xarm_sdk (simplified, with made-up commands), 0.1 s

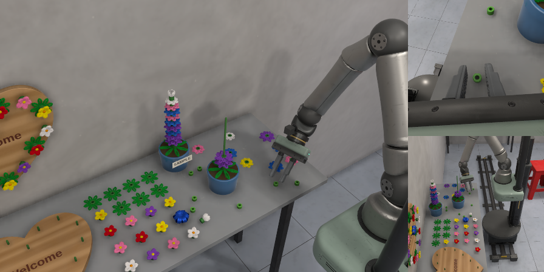R 348 151 43, -22 68 -70, 95 31 0, 27. Camera -311 879 1050, 62 -42 -66, -55 -83 1
arm.set_servo_cartesian([348.2, 150.8, 42.7, 179.8, -45.3, 108.4])
arm.set_gripper_position(205)

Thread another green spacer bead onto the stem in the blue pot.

arm.set_servo_cartesian([348.2, 150.7, 37.7, 179.9, -45.1, 108.4])
